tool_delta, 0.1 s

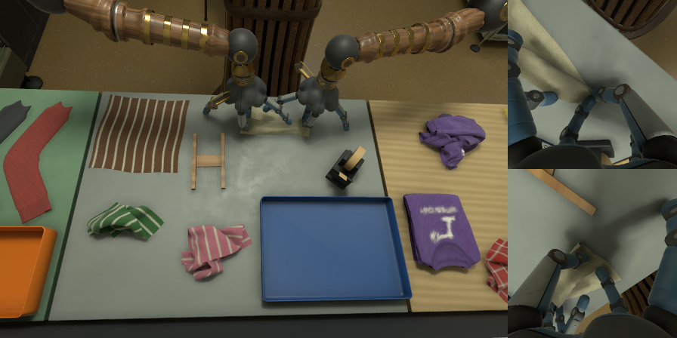R 30 780 495, 9 99 -10, 17 8 98, 24, tips 0 -23 179, 139 0 161, 1 21 179, -140 0 160. L 230 780 496, -9 99 -9, 17 10 98, 0, tips 0 13 178, 140 0 161, 0 -4 170, -140 0 161. Base. Camera 800, 6 93 37, 100 -7 0

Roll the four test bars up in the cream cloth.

R500500500500500500482t500515495i501500499m499494500r500499500 Lt500495497i500500500m500511492r499500500 B500500500
